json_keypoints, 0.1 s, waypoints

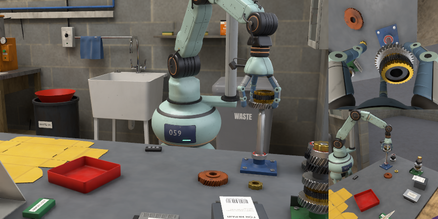R 414 330 239, 1 -3 -100, -67 74 -3, 96, tips 0 -51 146, 51 30 147, -51 30 147. Base. Camera 1669 333 487, -95 -24 -22, -24 97 -1
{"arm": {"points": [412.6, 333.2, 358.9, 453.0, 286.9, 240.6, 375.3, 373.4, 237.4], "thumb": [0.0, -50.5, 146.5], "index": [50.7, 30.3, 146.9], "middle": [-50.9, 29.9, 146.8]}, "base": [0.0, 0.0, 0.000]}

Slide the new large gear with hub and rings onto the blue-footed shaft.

{"arm": {"points": [412.2, 332.1, 333.5, 445.1, 291.5, 214.4, 381.1, 368.6, 212.7], "thumb": [0.0, -50.9, 147.0], "index": [-0.3, 20.2, 133.9], "middle": [0.2, 21.0, 133.8]}, "base": [0.3, -0.3, 0.000]}
